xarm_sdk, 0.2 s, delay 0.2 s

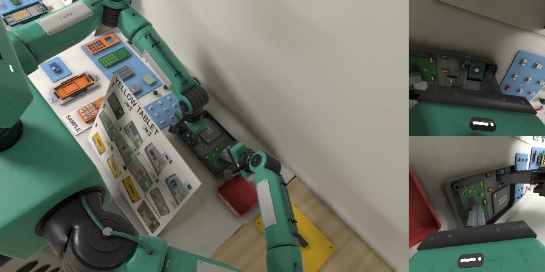R 540 -176 20, 0 66 -76, 0 76 66, 0. L 498 -31 23, 0 0 -100, -1 100 0, 43. Base. Camera 114 -391 948, 40 30 -87, 74 -66 11
right.set_servo_cartesian([539.7, -175.5, 20.2, 139.0, -0.2, -180.0])
right.set_gripper_position(0)
left.set_servo_cartesian([497.7, -30.7, 23.4, -179.9, -0.2, -179.5])
left.set_gripper_position(332)
base.move(0.0, 0.0, 0.0)

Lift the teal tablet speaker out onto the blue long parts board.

right.set_servo_cartesian([538.4, -175.8, 7.4, 140.1, -0.6, -180.0])
left.set_servo_cartesian([498.5, -31.4, 22.2, -180.0, -0.3, -179.6])
left.set_gripper_position(0)
base.move(0.2, 0.1, 0.0)
